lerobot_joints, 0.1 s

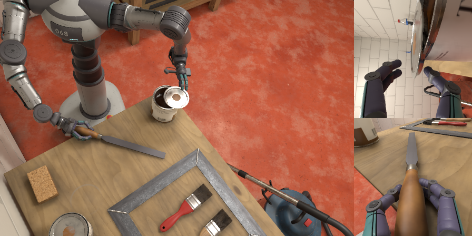R joints 78 -4 65 45 6 -33 -13, 414 149 816, 7 92 -38, 100 -7 1, 20, tips 0 -19 96, 8 13 97, -8 13 97. L joints 145 47 -71 127 119 -103 -171, 208 460 921, 97 25 -9, -8 -3 -100, 30, tips 0 21 96, 8 -21 97, -8 -20 97. Torso joints 249. Camera 803 373 1772, -48 8 -87, -14 98 17
{"right_j1.pos": 78.4, "right_j2.pos": -3.9, "right_j3.pos": 64.9, "right_j4.pos": 44.7, "right_j5.pos": 6.0, "right_j6.pos": -33.5, "right_j7.pos": -12.8, "right_grip.pos": 24, "right_thumb_x.pos": 0.0, "right_thumb_y.pos": -18.5, "right_thumb_z.pos": 95.9, "right_index_x.pos": 7.6, "right_index_y.pos": 12.9, "right_index_z.pos": 96.5, "right_middle_x.pos": -7.6, "right_middle_y.pos": 13.1, "right_middle_z.pos": 96.8, "left_j1.pos": 145.4, "left_j2.pos": 47.3, "left_j3.pos": -70.6, "left_j4.pos": 127.0, "left_j5.pos": 118.6, "left_j6.pos": -102.6, "left_j7.pos": -171.1, "left_grip.pos": 36, "left_thumb_x.pos": 0.0, "left_thumb_y.pos": 20.6, "left_thumb_z.pos": 96.4, "left_index_x.pos": 7.6, "left_index_y.pos": -20.7, "left_index_z.pos": 96.9, "left_middle_x.pos": -7.6, "left_middle_y.pos": -20.2, "left_middle_z.pos": 96.9, "t1.pos": 249.3}

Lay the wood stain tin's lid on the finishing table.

{"right_j1.pos": 78.2, "right_j2.pos": -3.9, "right_j3.pos": 65.1, "right_j4.pos": 44.6, "right_j5.pos": 6.1, "right_j6.pos": -33.5, "right_j7.pos": -13.1, "right_grip.pos": 25, "right_thumb_x.pos": 0.0, "right_thumb_y.pos": -18.3, "right_thumb_z.pos": 95.3, "right_index_x.pos": 7.6, "right_index_y.pos": 12.9, "right_index_z.pos": 96.7, "right_middle_x.pos": -7.6, "right_middle_y.pos": 13.1, "right_middle_z.pos": 96.9, "left_j1.pos": 145.4, "left_j2.pos": 47.3, "left_j3.pos": -70.6, "left_j4.pos": 127.0, "left_j5.pos": 118.6, "left_j6.pos": -102.6, "left_j7.pos": -171.1, "left_grip.pos": 24, "left_thumb_x.pos": 0.0, "left_thumb_y.pos": 14.7, "left_thumb_z.pos": 96.4, "left_index_x.pos": 7.6, "left_index_y.pos": -15.8, "left_index_z.pos": 96.9, "left_middle_x.pos": -7.6, "left_middle_y.pos": -15.3, "left_middle_z.pos": 96.9, "t1.pos": 249.2}
